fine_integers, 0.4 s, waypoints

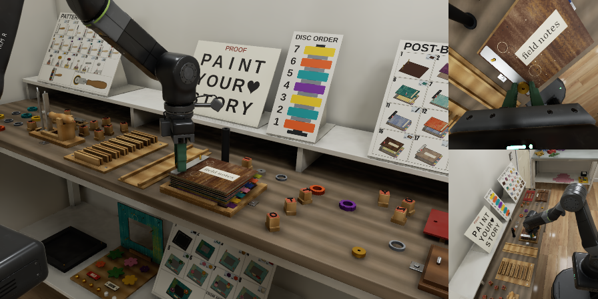R 499 -209 68, 0 0 -100, -72 -70 0, 24. Base. Camera -243 -716 462, 82 43 -37, 47 -88 2
49892,-20911,6767,28913,-12255,22,2356,0,0,0

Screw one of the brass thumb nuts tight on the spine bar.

49925,-20885,6698,20042,-24162,-22,36,-11,12,-1
